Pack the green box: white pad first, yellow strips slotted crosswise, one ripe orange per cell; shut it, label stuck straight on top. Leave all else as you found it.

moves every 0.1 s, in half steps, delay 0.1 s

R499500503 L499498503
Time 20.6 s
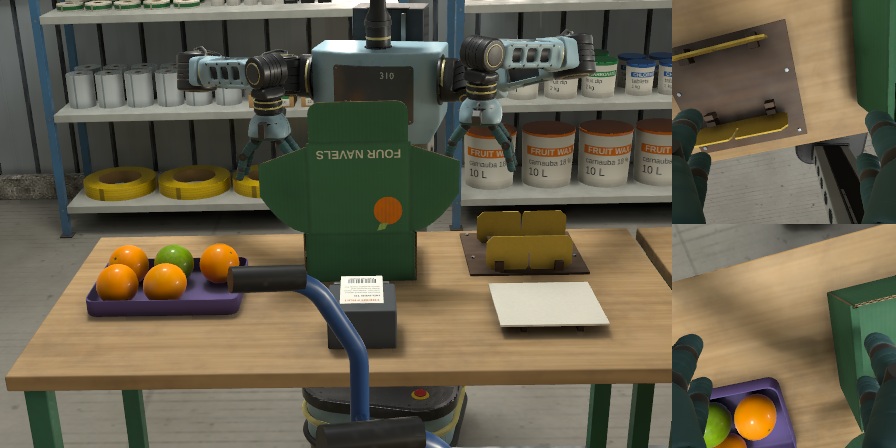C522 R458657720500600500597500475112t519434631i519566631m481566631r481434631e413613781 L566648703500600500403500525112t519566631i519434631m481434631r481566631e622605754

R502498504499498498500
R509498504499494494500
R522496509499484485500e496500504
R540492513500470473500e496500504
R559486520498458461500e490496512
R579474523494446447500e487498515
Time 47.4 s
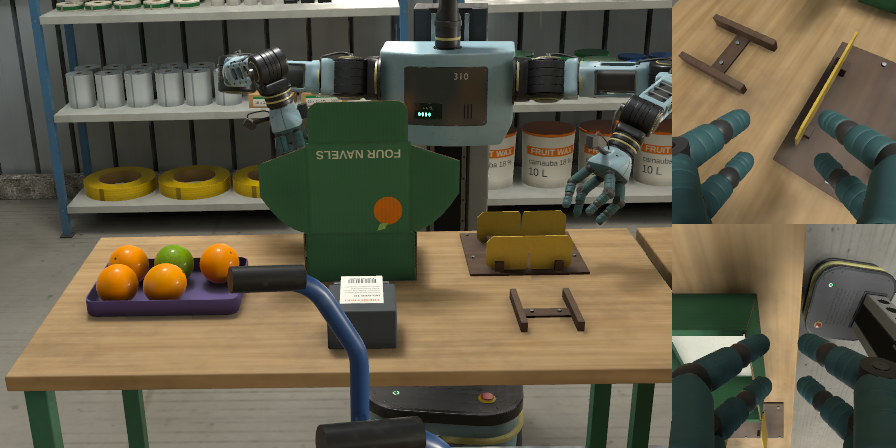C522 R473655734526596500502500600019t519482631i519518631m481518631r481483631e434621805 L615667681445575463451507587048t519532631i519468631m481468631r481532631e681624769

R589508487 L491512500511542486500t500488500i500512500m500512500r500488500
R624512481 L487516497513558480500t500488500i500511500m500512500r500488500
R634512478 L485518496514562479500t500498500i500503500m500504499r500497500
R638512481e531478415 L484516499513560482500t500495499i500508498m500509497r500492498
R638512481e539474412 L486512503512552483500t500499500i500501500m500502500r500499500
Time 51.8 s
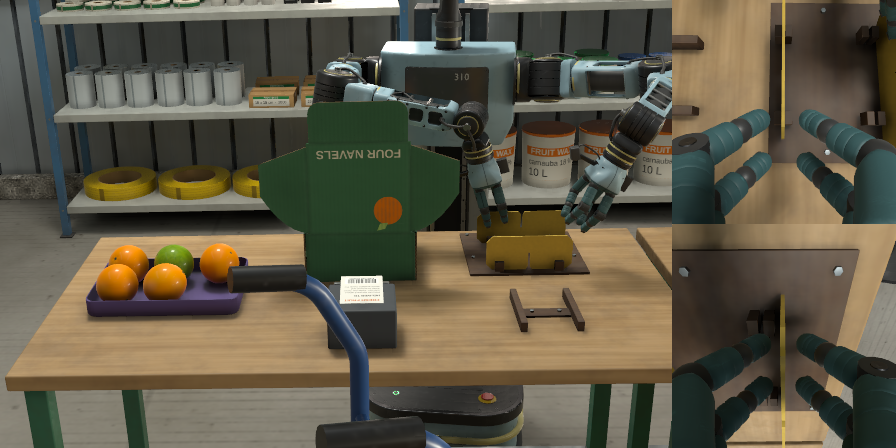C522 R576684717525597500502500600017t519483631i519517631m481517631r481483631e492620746 L611672681450587502502500600020t519518631i519482631m481483631r481518631e670619751

hold
L499498503
hold
hold
Rt500505500i500496500m500496500r500504500
hold
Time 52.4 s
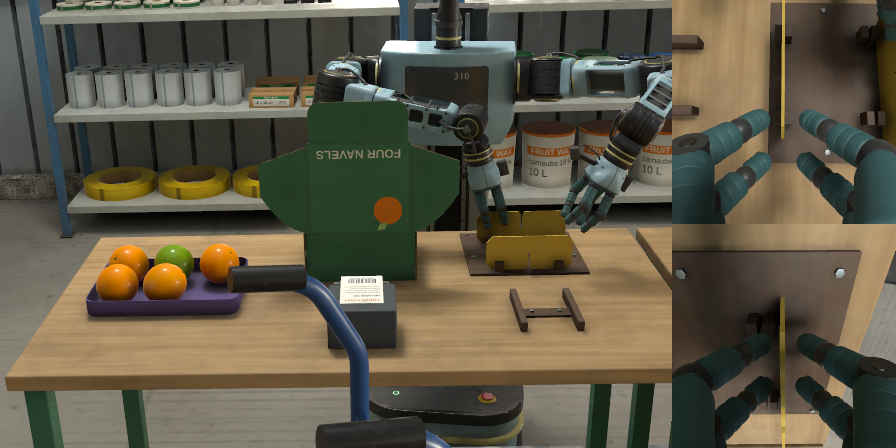C522 R577684717525597500502500600017t519484631i519517631m481517631r481484631e492620746 L611672682450587502503500600020t519518631i519482631m481483631r481518631e670618751

Rt500505500i500496500m500496500r500504500
Rt500505500i500496500m500496500r500504500
Rt500505500i500496500m500496500r500504500
Rt500505500i500496500m500496500r500504500
Rt500505500i500495500m500496500r500505500
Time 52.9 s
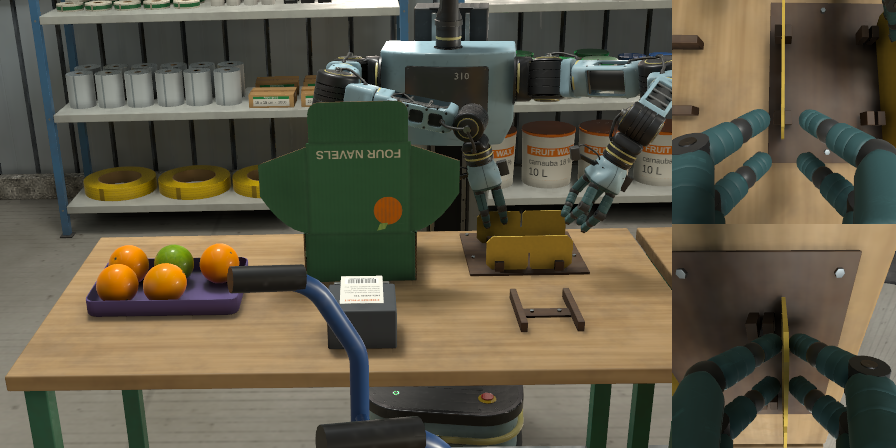C522 R577684717525597500502500600002t519492631i519510631m481510631r481490631e492620746 L611672682450587502503500600020t519518631i519482631m481483631r481518631e670618751

Rt500501500i500501500m500496500
Rt500501500i500499500m500499500
Rt500506497i500491496m500493497r500507497
Rt500510495i500483492m500486493r500513493
Rt500513493i500479489m500481489r500518490
Ri500481490m500482490
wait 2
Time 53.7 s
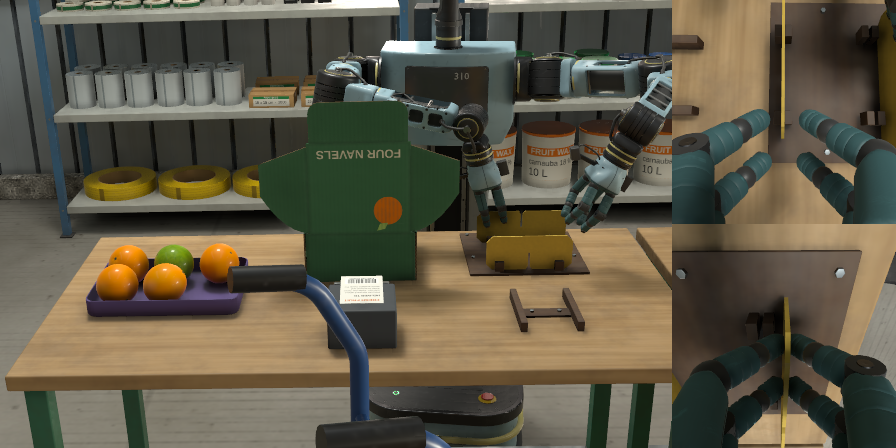C522 R577684717525597500502500600000t519495630i519509631m481507630r481494630e492620746 L611672682450587502503500600020t519518631i519482631m481483631r481518631e670618751

R490476503i500481490 L496506502
R479452502 L494512501
R466430499499504498500 L494512501
R454420498500506500500e462462514
R442412491500512500500e452460520 L499502503497498499500
R428408486500514500500e447458524 L499498503
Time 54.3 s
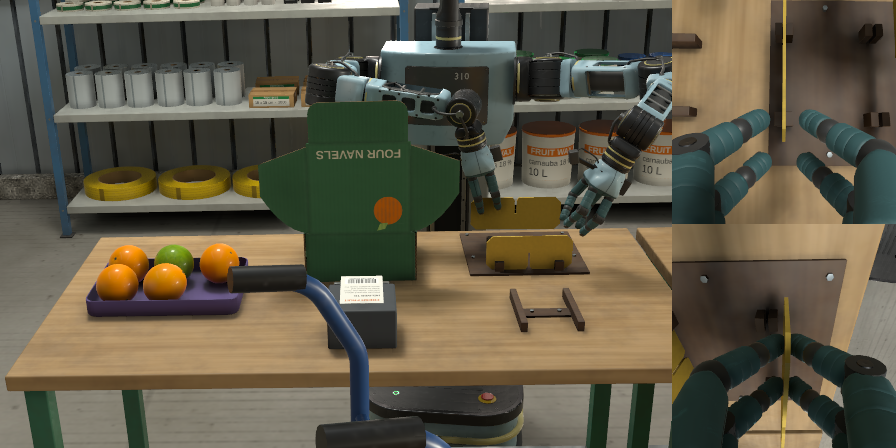C522 R572675717526597499504500600000t519495630i519509631m481507630r481494630e487615748 L611674681450587502503500600020t519518631i519482631m481483631r481518631e669619750

R416414484500518500500e438464529 L499498503
R404426483500518500500e436470532 L499498503500500500500
R395444483500516500500
R386460483500516500500
R378474485500514500500
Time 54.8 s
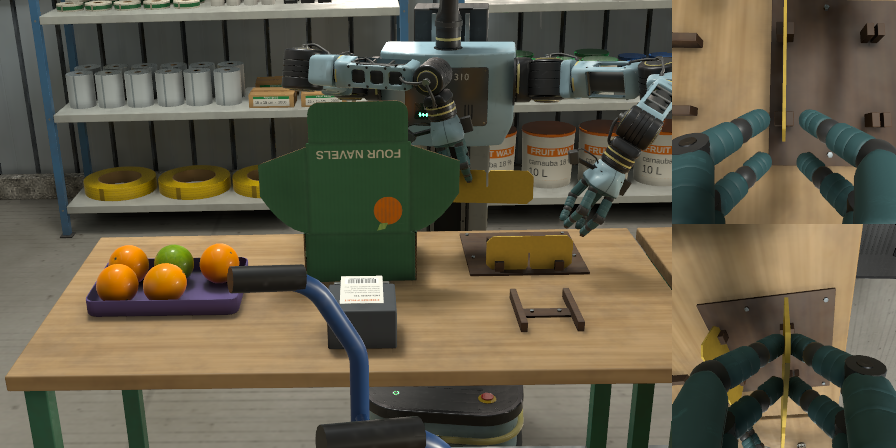C522 R554658713526596495516501599000t519495630i519509631m481507630r481494630e474608754 L611674681450587501502500600020t519518631i519482631m481483631r481518631e670619751

R371484484501514502500e425504546
R369490485501514502500e428508549
R377492486501514502500e438508546
R412496490e460508531
hold
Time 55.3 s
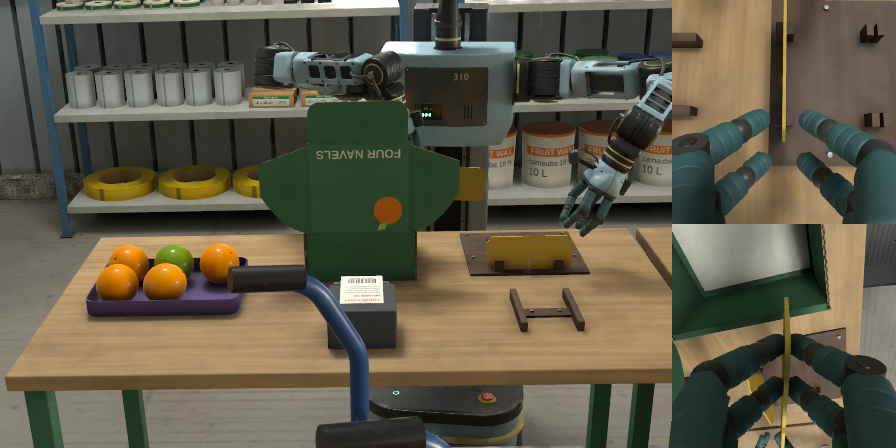C522 R529654709526596493526501597000t519495630i519509631m481507630r481494630e458609764 L611674681450587501502500600020t519518631i519482631m481483631r481518631e670619751

R482500500
hold
hold
hold
L489510501
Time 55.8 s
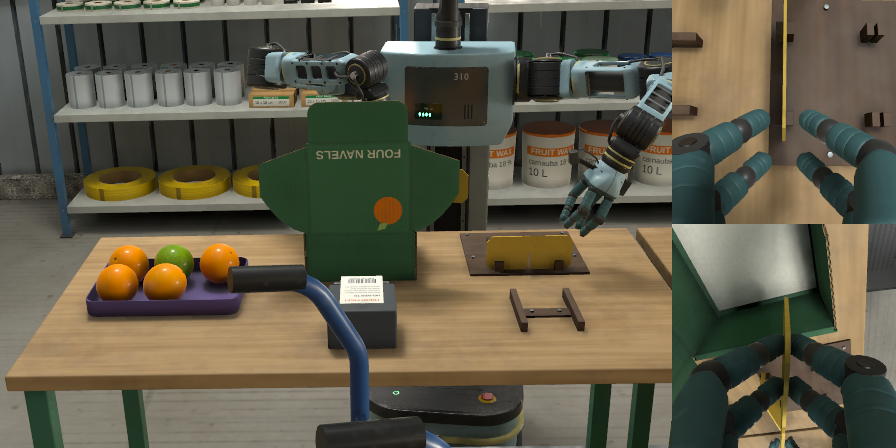C522 R523654708525597492528500596000t519495630i519509631m481507630r481494630e455610766 L611674681450587501502500600020t519518631i519482631m481483631r481518631e670619751

L482524500502500499500
L476536501
L474540502
L473540504
L476538505
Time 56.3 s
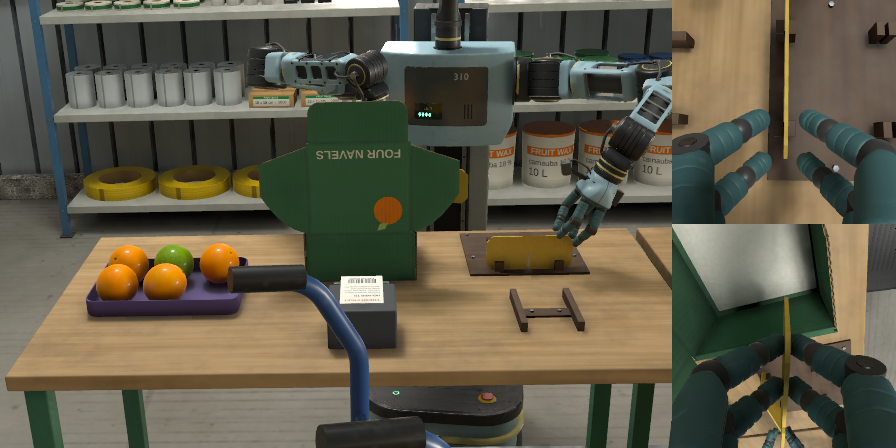C522 R523654708525597492528500596000t519495630i519509631m481507630r481494630e455610766 L607680681450587502502499600020t519518631i519482631m481483631r481518631e668620749

L482528504
hold
hold
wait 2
Lt500494500i500505500m500505500r500495500
hold
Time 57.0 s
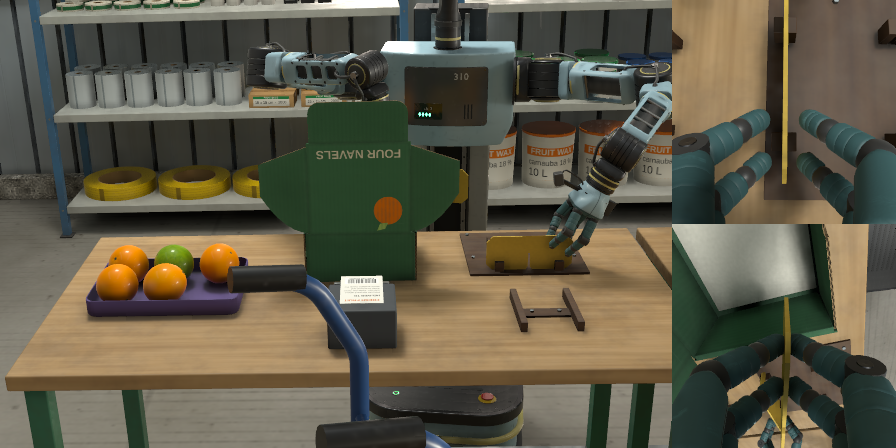C522 R523654708525597492528500596000t519495630i519509631m481507630r481494630e455610766 L604684681450587502502499600020t519518631i519482631m481483631r481518631e667622747

Lt500494500i500505500m500505500r500495500
Lt500494500i500505500m500505500r500495500
Rt500511495 Lt500494500i500505500m500505500r500495500
Lt500494500i500505500m500505500r500495500
Lt500495500i500505500m500505500r500495500
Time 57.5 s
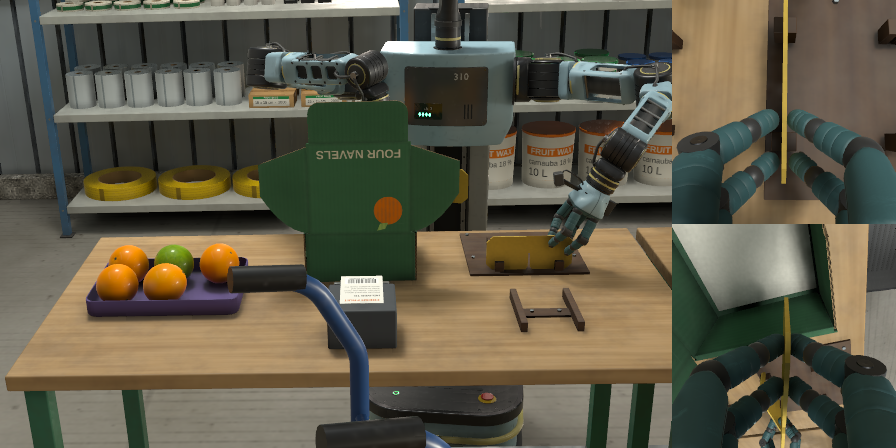C522 R523654708525597492528500596000t519495630i519508631m481507630r481494630e455610766 L604684681450587502502499600003t519509631i519489631m481490631r481511631e667622747

Lt500499500i500501500m500501500r500495500
Lt500495497i500506497m500505497r500496498
Lt500491495i500513493m500513494r500489494
Lt500487493i500520489m500520490r500483490
Lm500519490
Lt500487494
Li500519490
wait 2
L499476503
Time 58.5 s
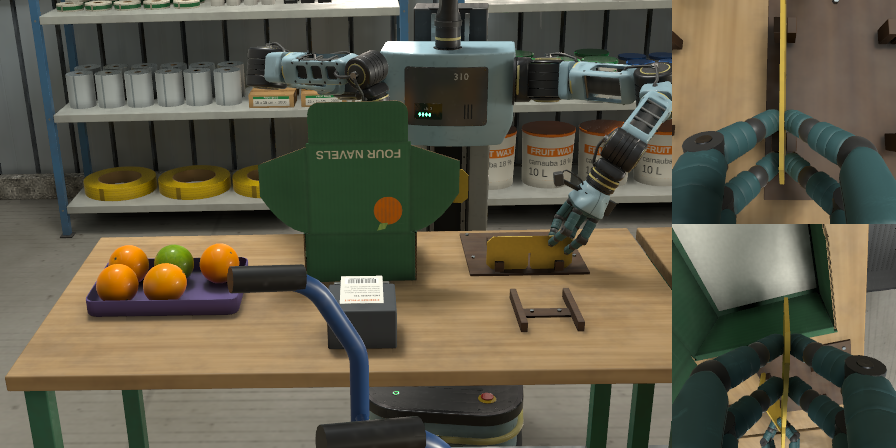C522 R523654708525597492528500596000t519495631i519508631m481507630r481494630e455610766 L604684681450587502502499600000t519505631i519492631m481493631r481506630e667622747

L499454503
L499434503
L497424504
L485418510500492500500e502470508
L470412520500484500500
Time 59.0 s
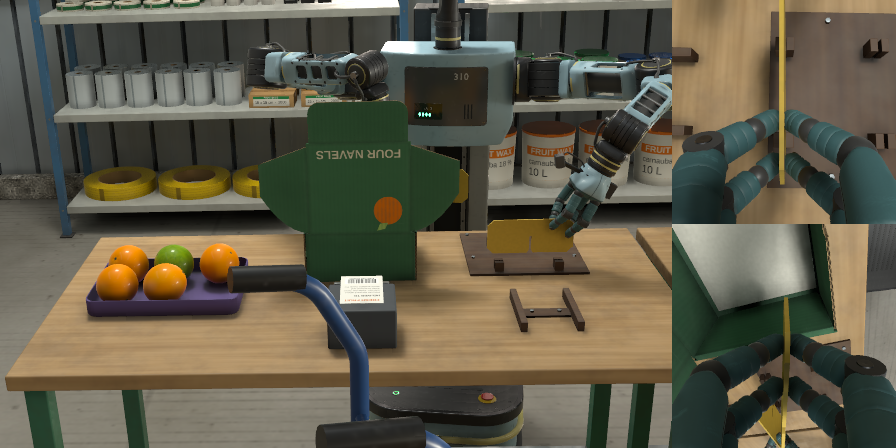C522 R523654708525597492528500596000t519495631i519508631m481507630r481494630e455610766 L604674682450587501502500600000t519505631i519492631m481493631r481506630e667620748

L451406531501472502500
L438402542501466502500
L431400546500460500500
L427400547500458500500
L427402547501458502500e490454507
